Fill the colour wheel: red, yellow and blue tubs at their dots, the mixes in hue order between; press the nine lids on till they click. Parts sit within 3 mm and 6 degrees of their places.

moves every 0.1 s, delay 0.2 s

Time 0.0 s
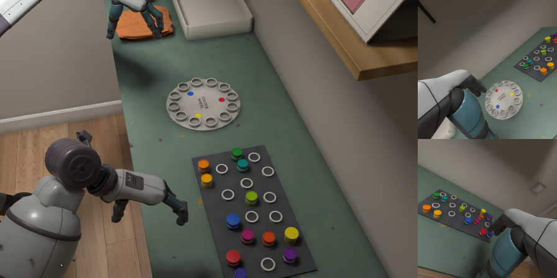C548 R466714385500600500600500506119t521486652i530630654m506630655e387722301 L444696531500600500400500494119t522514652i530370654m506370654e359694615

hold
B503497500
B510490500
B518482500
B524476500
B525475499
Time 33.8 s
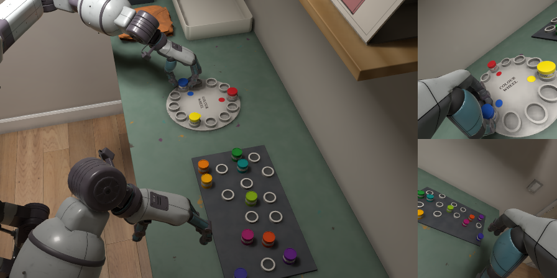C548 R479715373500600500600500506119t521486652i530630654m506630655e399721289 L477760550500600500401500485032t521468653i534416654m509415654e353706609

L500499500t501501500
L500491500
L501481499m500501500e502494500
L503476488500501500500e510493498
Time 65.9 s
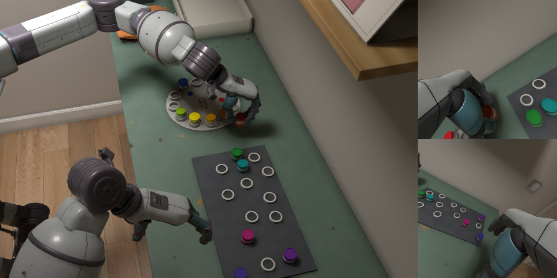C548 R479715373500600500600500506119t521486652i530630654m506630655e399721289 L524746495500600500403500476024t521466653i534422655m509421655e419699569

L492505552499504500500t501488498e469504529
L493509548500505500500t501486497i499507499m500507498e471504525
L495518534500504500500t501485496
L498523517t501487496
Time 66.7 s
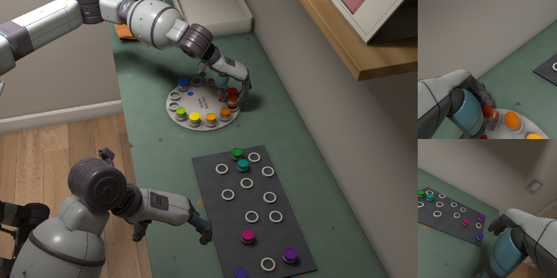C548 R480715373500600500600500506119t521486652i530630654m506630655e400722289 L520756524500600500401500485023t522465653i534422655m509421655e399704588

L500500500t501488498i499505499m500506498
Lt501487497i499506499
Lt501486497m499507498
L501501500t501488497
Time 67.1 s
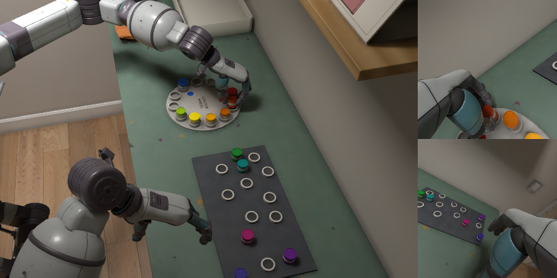C548 R479714373500600500600500506119t521486652i530630654m506630655e400722289 L520757524500600500401500485023t522465653i534422655m509421655e399705588

L501502501t501489497i499505498m500506497
L501504501t501491498m500505498
L500505500t500492498i499504499
L500506500t501490498
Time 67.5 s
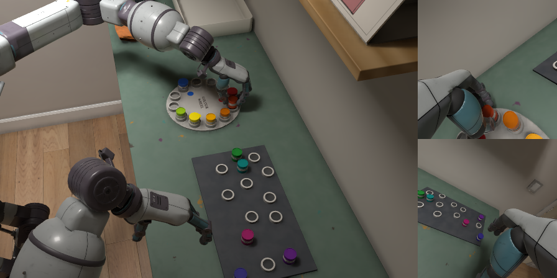C548 R479715373500600500600500506119t521486652i530630654m506630655e400722289 L520757524500600500401500485023t522465653i534422655m509421655e399705588

L500506500t501489497i499505499m500506498
L500506500
L500505500
L500504500
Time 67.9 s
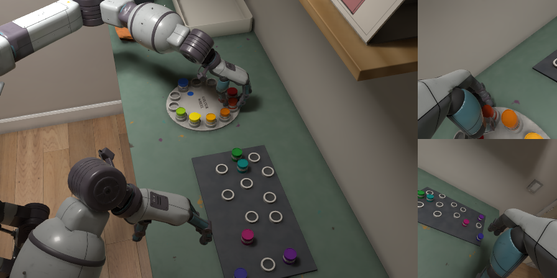C548 R479714373500600500600500506119t521486652i530630654m506630655e400722289 L520760524500600500401500485023t522465653i534422655m509421655e399706588

hold
Lt501488497i499506498
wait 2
Lt500493499i500503499m500503499
Lt500499500i500501500m500501500
Lt500501500i500499500m500499500
hold
Lt500501500i500499500m500499500
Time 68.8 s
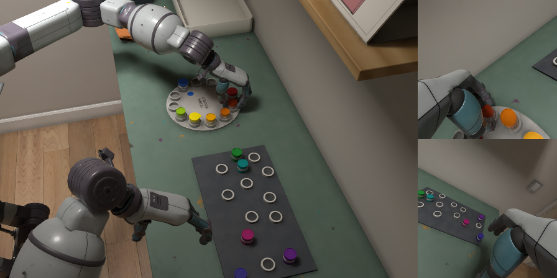C548 R479714373500600500600500506119t521486652i530630654m506630655e400722289 L520761524500600500401500485025t522467653i534421655m509421655e399707588

Li500499500m500498500
Lt500504500i500495500m500494500
Lt500506500i500493500m500491500
Lt500505500m500491500
Lt500501500m500497500
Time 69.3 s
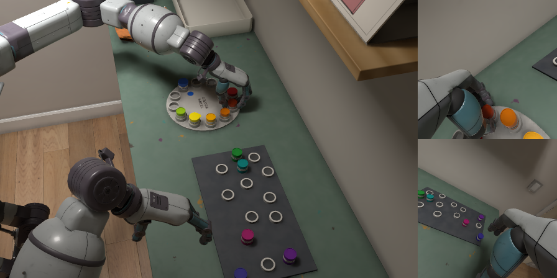C548 R479714373500600500600500506119t521486652i530630654m506630655e400722289 L520761524500600500401500485029t521468653i534419655m509419654e399707588

L500496500t500498500m500501500
L500487500e501492500
L500478496500501500500t500501500i500498500m499500500e501488500
L500472487500502500500t500501500m500499500
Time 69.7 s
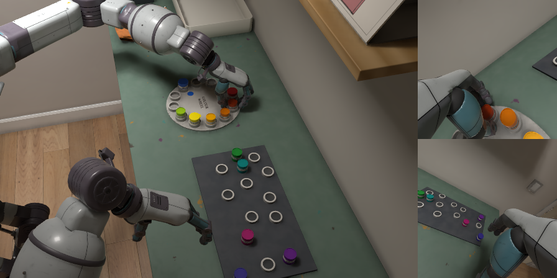C548 R479715373500600500600500506119t521486652i530630654m506630655e400722289 L520761524500600500401500485039t521472653i534413655m509412654e399707588

L500475475500503500500i500499500
L501484462500504501500
L502492453501504501500e521495482
L502497450501504500500e524496479
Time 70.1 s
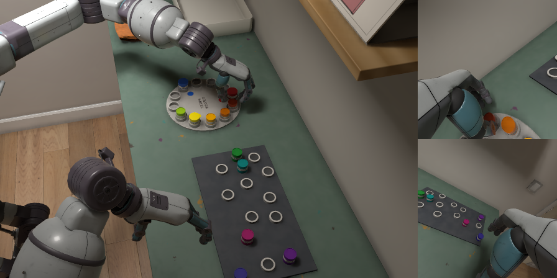C548 R479714373500600500600500506119t521486652i530630654m506630655e400722289 L520750519501600500401500488040t521472653i534412655m509412654e402703586

L501499450500504500500e522498479
L500501450500504500500e522500478
L501499450500504500500e522499477
L501502451500504500500e523502474
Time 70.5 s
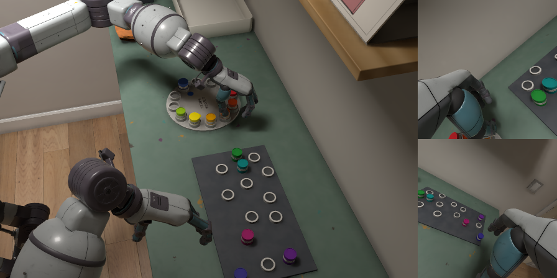C548 R479715373499600500600501506119t521486652i530630654m506630655e400722289 L521749498500600500400500494040t521472653i534412655m509412654e411701577

L501503454500504500500e519502477
L501506461499504500500e517502478
L500509472499503500500
L500511484
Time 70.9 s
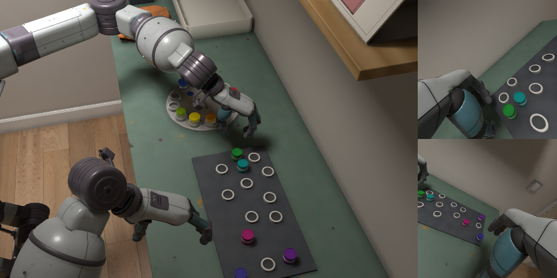C548 R480714373500600500600500506119t521486652i530630654m506630655e400722289 L521749477500600500400500500040t521472653i534412655m509412654e421701567

L500510494
L500505499
L500501500
hold
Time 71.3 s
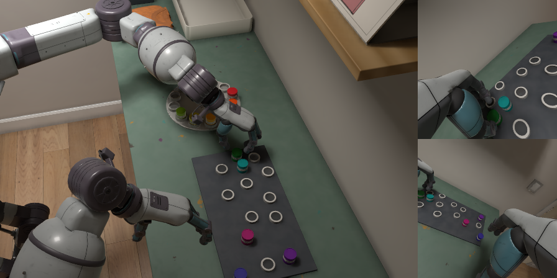C548 R479715373500600500600500506119t521486652i530630654m506630655e400722289 L521753469500600500400500502040t521472653i534412655m509412654e424704562

hold
L500505500
L500511501
L500515501
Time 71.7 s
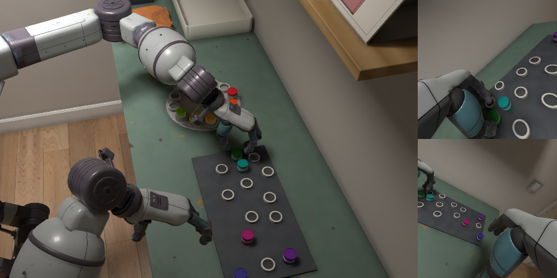C548 R479714373500600500600500506119t521486652i530630654m506630655e400722289 L521753469500600500400500502040t521472653i534412655m509412654e424704562

L500516500t500498500i500502500m500502500
L500513500t500495500i500505500m500505500
L500509500i500505500e500501500
L500504500t500496500i500505500m500505500
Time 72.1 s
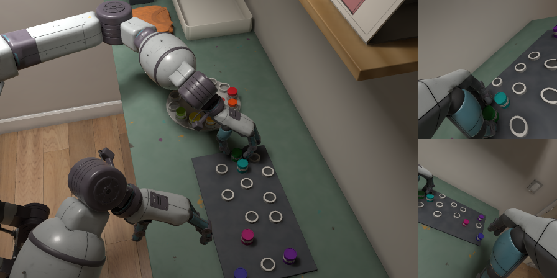C548 R479715373500600500600500506119t521486652i530630654m506630655e400722289 L521760469500600500400500502038t521471653i534413655m509413654e424707562

L500501500t500496500i500505500m500505500
Li500505500m500505500
Lt500496500
Lt501490497i499505498m500504498
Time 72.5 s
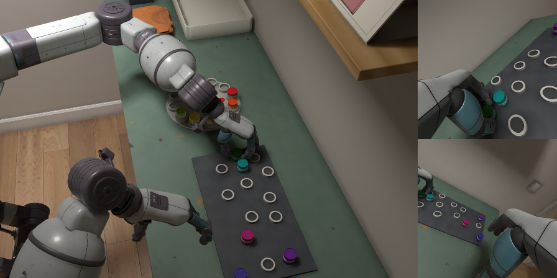C548 R479714373500600500600500506119t521486652i530630654m506630655e400722289 L521761469500600500400500502027t522466653i534419655m509419655e424707562

L500499500t502480494i498509497m499509496
L500490500t502478493i498510497m499510496
L499479501t501481494m499509496
L495469505i499511497m500510496
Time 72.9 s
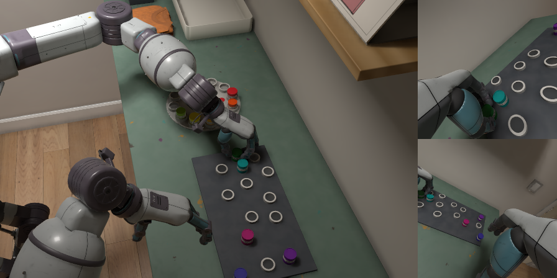C548 R479715373500600500600500506119t521486652i530630654m506630655e400722289 L521761469500600500400500502023t522464653i534421654m509420654e424707562

L489465511t501482495e492482512
L478474524500499500500i499510497e482485524
L469486534e472493534
L464495540500498501500t501483495m499509497e467498536
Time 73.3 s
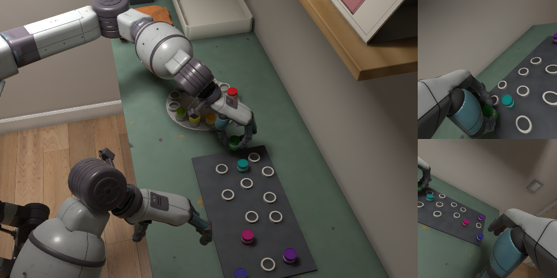C548 R480715373500600500600500506119t521486652i530630654m506630655e400722289 L518748472500600500400500502022t522464653i534421654m509420654e422702565

L463498541500498501500i498509497e463499537
L463500540500498501500t501484496i498508498m500508497e460500537
L463501540e459500534
L464500540500498501500t501485496e457499532
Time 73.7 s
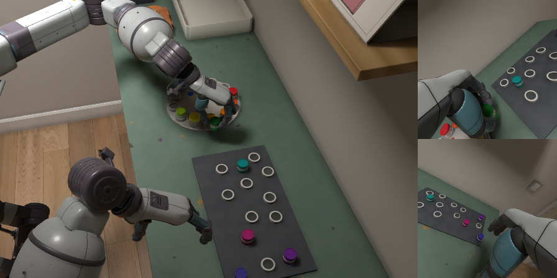C548 R479715373500600500600500506119t521486652i530630654m506630655e400722289 L502746489501600500400501499022t522464653i534421654m508421654e408700580

L463500541e455500530
L463501540500498501500t501485496m500507498e453500528
L463503540t501486497i499507498e452500525
L464505540500499501500e448499524
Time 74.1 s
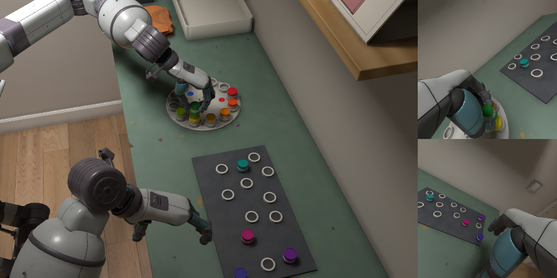C548 R479715373500600500600500506119t521486652i530630654m506630655e400722289 L487746507501600500400501497023t522464653i534421655m509421654e389700595

L465510538500498501500t501487497
L476516527m499506498
L487524514t501488497i499506498
L496522505t501489497m500505498
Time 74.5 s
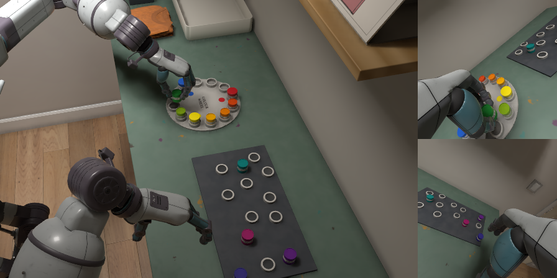C548 R479714373500600500600500506119t521486652i530630654m506630655e399721289 L472748523501600500400501494023t522464653i534421655m509420654e367700605

L499516501t501490497m500505498
Li499505499
Lt501489497i499506499
L500500500t501486496i499507498m500506497
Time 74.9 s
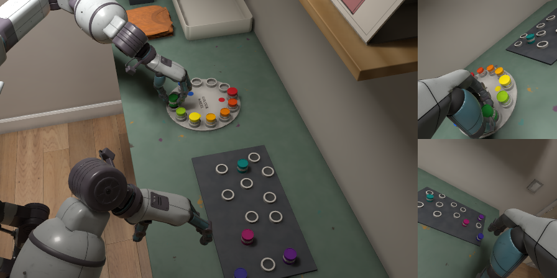C548 R480715373500600500600500506119t521486652i530630654m506630655e399721289 L470757525500600500400500494023t522465653i534421654m509421654e361703607

Lt501485496m500507497
hold
hold
L500500500t501484496i498508498
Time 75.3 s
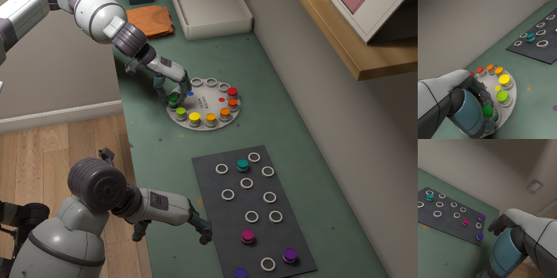C548 R479715373500600500600500506119t521486652i530630654m506630655e399721289 L470757525500600500400500494023t522464653i534421654m509421654e361703607

L501501499
L501503499
L501505500
L500506500
L500505500t501486497
L500505500
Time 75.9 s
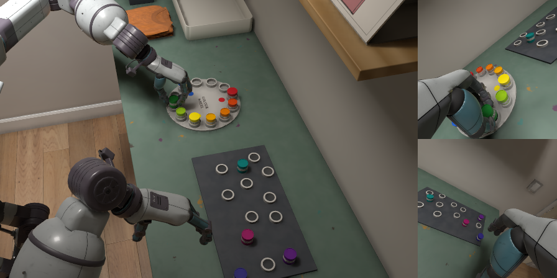C548 R479715373500600500600500506119t521486652i530630654m506630655e399721289 L470758525500600500400500494023t521464653i534421655m509421654e362703607

L500505500
L500506500t501487497i499507498m500506498
L500504500t501488497i499506498
Lm500505498
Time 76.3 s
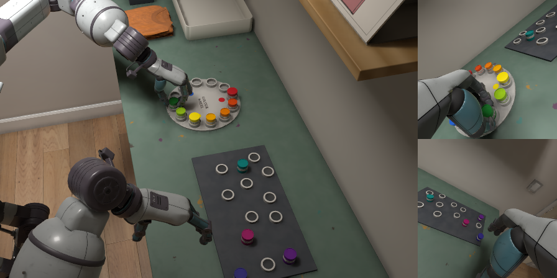C548 R479715373500600500600500506119t521486652i530630654m506630655e399721289 L470760525500600500400500494023t521464653i533421655m509421654e362704607

Lt501489497
hold
L500500500t501488497
hold
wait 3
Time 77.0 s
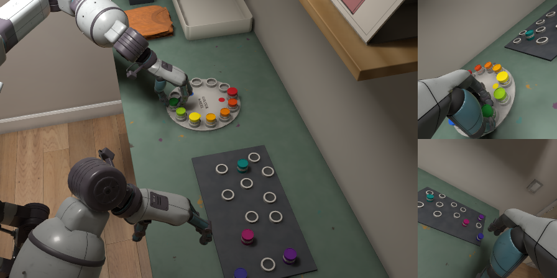C548 R479715373500600500600500506119t521486652i530630654m506630655e399721289 L470761525500600500400500494023t521465653i534421654m509421654e362704607

Lt501494499i500503499m500503499
Lt500501500i500499500m500500501
Lm500499500
Lt500501500
Li500499500m500499499
Lt500501500i500498500m500498500
Lt500505500i500494500m500494500
Lt500506500
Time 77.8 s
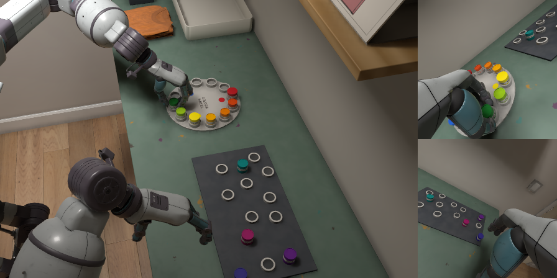C548 R479715373500600500600500506119t521486652i530630654m506630655e399721289 L470761525500600500400500494027t521467653i534419654m509419654e362704607

Lt500503500
hold
L500494500
L500485500
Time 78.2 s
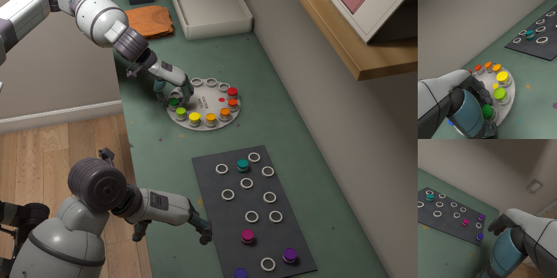C548 R479715373500600500600500506119t521486652i530630654m506630655e399721289 L470761525500600500400500494037t521471653i534414654m509413654e362704607

L505477494t500501500i500498500m500499500
L512473485501502500500
L522477474501504500500
L530487464500504500500e545497482
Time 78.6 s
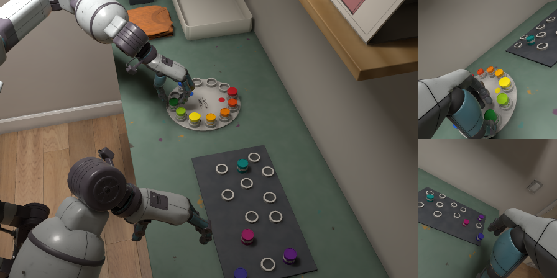C548 R479714373500600500600500506119t521486652i530630654m506630655e399721289 L471754523500600500400500495038t521471653i534413655m509413654e363703607

L534495458500504500500e551498477
L535498458500504500500e550500474
L535499458500505500500e548502471
L535499458500505499500e545502470
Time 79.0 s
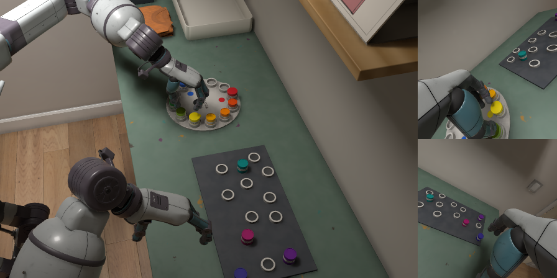C548 R479715373500600500600501506119t521486652i530630654m506630655e400721289 L484749508500600500400500501039t521472653i534412655m509412654e381702599

L535500457500505499500e543502469
L535500457500505499500e541502467
L535500458500504499500e538501466
L535500458500504499500e536501465
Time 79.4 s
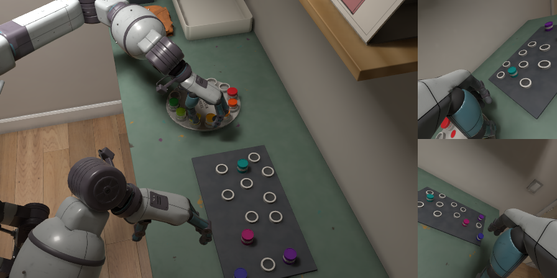C548 R479715373500600500600500506119t521486652i530630654m506630655e400721289 L499748489499600500400499508039t521472653i534412655m509412654e402703586

L535501458500505499500e535502462
L535502458500505499500e532502462
L532504462499504499500e527502465
L526507468500503499500
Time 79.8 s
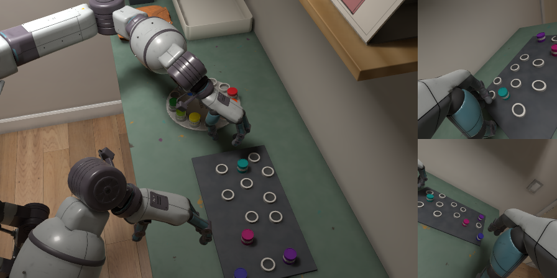C548 R479714373500600500600500506119t521486652i530630654m506630655e400721289 L515748471499600501401499515039t521472653i534412655m509412654e418703570

L519509478500502498500
L510512489
L504510498499501499500
L501505500
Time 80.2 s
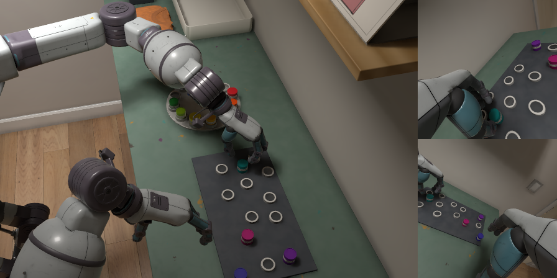C548 R480715373500600500600500506119t521486652i530630654m506630655e400721289 L525751458499600501402499519039t521472653i534412655m509412654e429704556

hold
hold
L500505500
L500510500
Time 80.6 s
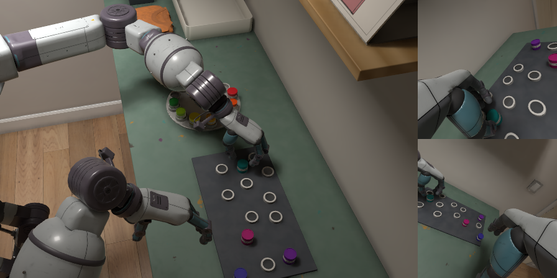C548 R479714373500600500600500506119t521486652i530630654m506630655e400721289 L525753458500600500402500520039t521472653i534412655m509412654e429706555

L500515501
L500516501t500498500i500502500m500501500
L500514500t500495500i500505500m500505500e499502501
L500509500m500508500
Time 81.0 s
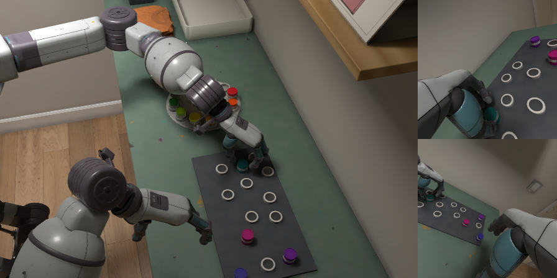C548 R479715373500600500600500506119t521486652i530630654m506630655e400721289 L525758458500600500402500520039t521472653i534412655m509412654e429708555

L500503500t500496500i500505500m500504500
Lt500496500i500505500m500504500
L500500500i500505500m500503500
Lt500501500i500501500m500500501
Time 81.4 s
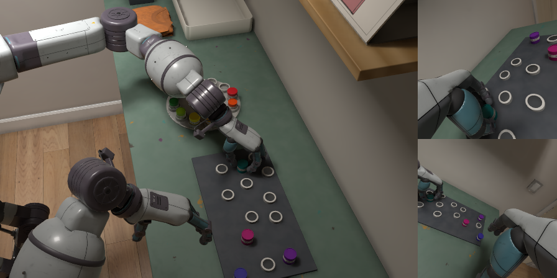C548 R479714373500600500600500506119t521486652i530630654m506630655e399721289 L525761458500600500402500520028t521467653i534418655m509418654e428709555

Lt501490497i499504498m500504498
L500499500t502479494i498509497m499509496
L500490500t503475492i498511496m499511495
L499479501i498512497
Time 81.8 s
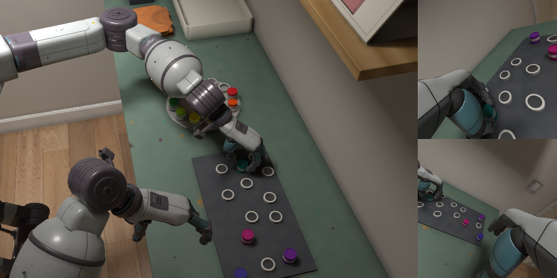C548 R479715373500600500600500506119t521486652i530630654m506630655e399721289 L525761458500600500402500520024t522465653i534420654m509420654e428709555

L496470505t502477493m500511496
L491467512i498513497
L482474526500499500500e485487523
L474486539500498500500t501479493i499512496e475491535
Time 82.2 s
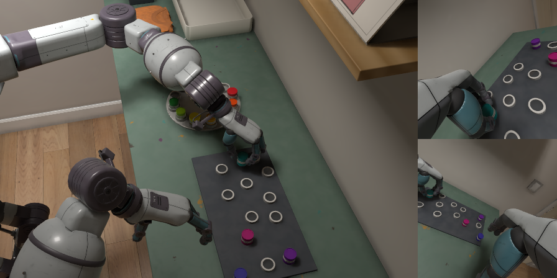C548 R480715373500600500600500506119t521486652i530630654m506630655e399721289 L524752459500600500402500520022t522463652i533420654m509420654e428706556

L471494544t501481495i499511497m500509497e469497540
L470498544500499501500t501482495i499510497e466499540
L470500544500499501500t501483495i498509497m499508497e464500538
L470500544500498501500t501484496i498508498e463500535
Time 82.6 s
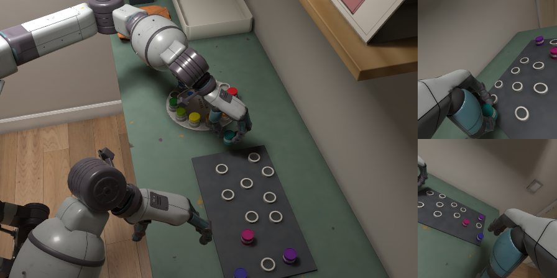C548 R479715373500600500600500506119t521486652i530630654m506630655e399721289 L513746476501600500402501518022t521463653i534421654m509420654e418702570

L470500544t501485496m500507497e461499534
L469500544500499501500t501486496i499507498e459499532
L470501545500499501500e457500531
L470500544500499501500e455498529
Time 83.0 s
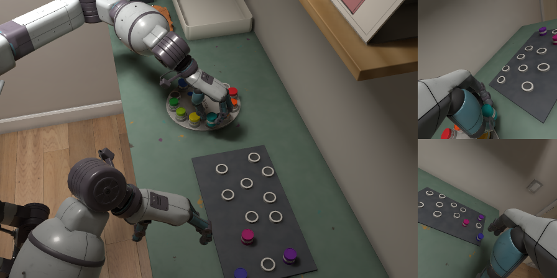C548 R479715373500600500600500506119t521486652i530630654m506630655e399721289 L500746494501600500401501516023t521464653i534420655m509420654e402702586

L470501544500498501500
L470500544
L469502544500499501500
L470502544500499501500
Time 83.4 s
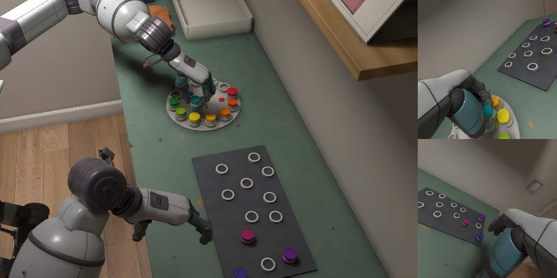C548 R479714373500600500600500506119t521486652i530630654m506630655e399721289 L487746514501600500401501514023t521464653i534420654m509420654e382702599

L471504544500499501500
L472508541500499501500
L481517529500499501500
L490524515500499501500
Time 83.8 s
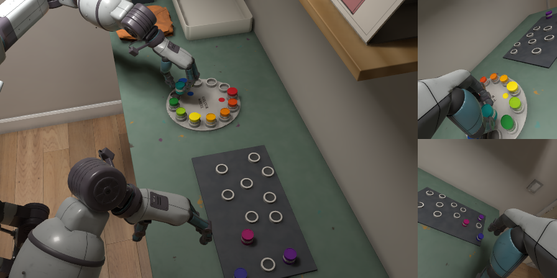C548 R479715373500600500600500506119t521486652i530630654m506630655e399721289 L474747533501600500401501513023t521464653i534420654m509420654e360702608

L497522505
L500514501
L500507500
hold
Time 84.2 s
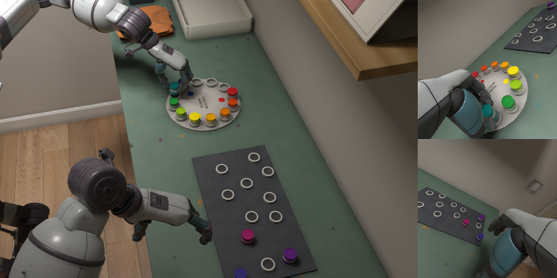C548 R480715373500600500600500506119t521486652i530630654m506630655e399721289 L470756539500600500401500512023t521464653i534420654m509420654e350702610

hold
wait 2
L500501499
L500502499
L500503499
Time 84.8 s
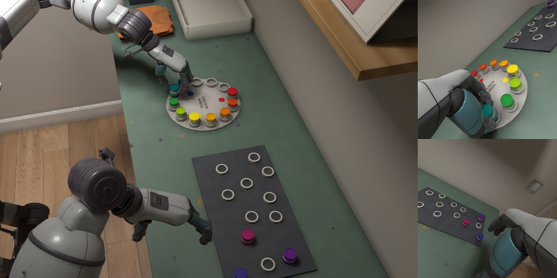C548 R479715373500600500600500506119t521486652i530630654m506630655e399721289 L470757539500600500401500511023t521464653i534420654m509420654e350703610

L500505500
L500506500
L500506500e499497501
L500506500
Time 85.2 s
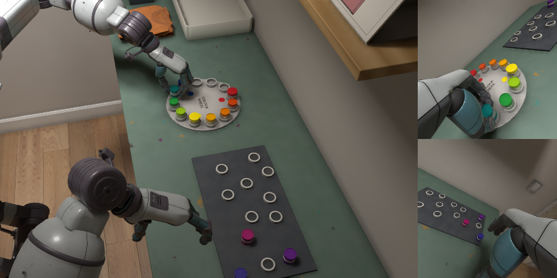C548 R479715373500600500600500506119t521486652i530630654m506630655e399721289 L470759538500600500401500511023t521464653i534420654m509420654e350703610

L501505500
L500504500
hold
Lt502484496i499508498
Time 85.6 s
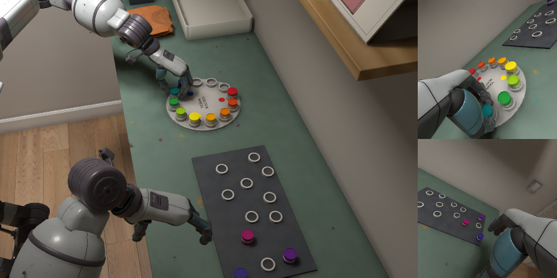C548 R479714373500600500600500506119t521486652i530630654m506630655e400721289 L470761538500600500401500512023t521464653i534421654m509420654e350703610

hold
Lt502485496
Lt500493498i499503499m500503499
Lt499500500i499500500m500499500
Lt500501500i500499500
Li500499500m500499500
Lt500501500i500499500m500499500
Lt500502500i500498500m500498500
Lt500505500i500496500m500495500
Lm500495500
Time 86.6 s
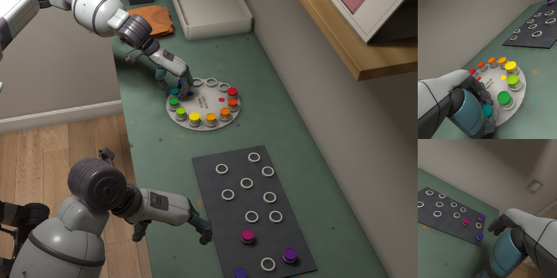C548 R479715373500600500600500506119t521486652i530630654m506630655e399721289 L470761538500600500401500511027t521466653i534419654m509419654e350703610

Lt500502500m500495500
Li500499500m500498500
L500493500i500499500
L500483500t500501500i500498500m500500501
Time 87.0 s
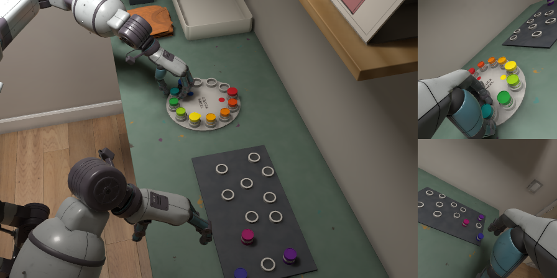C548 R479715373500600500600500506119t521486652i530630654m506630655e399721289 L470761538500600500401500511035t521470653i534415655m509414654e350703610

L502475492t500502500i500497500m500499501
L506472482500502500500
L510477468500503500500
L513488457501503500500
